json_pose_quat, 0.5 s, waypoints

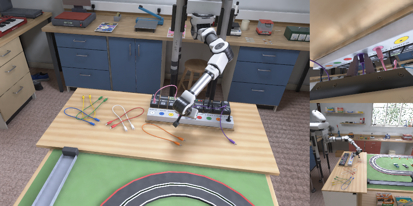R 711 -11 68, -66 21 -72, -31 -95 0, 18. Base. Camera 1771 -43 890, -80 -12 -58, -17 99 2
{"arm": {"position": [0.711, -0.011, 0.068], "rotation": [0.058, -0.916, 0.144, 0.371], "gripper": 0.018}, "base": [0.000, 0.000, 0.000]}

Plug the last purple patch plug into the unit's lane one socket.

{"arm": {"position": [0.720, -0.013, 0.094], "rotation": [0.056, -0.920, 0.144, 0.359], "gripper": 0.028}}
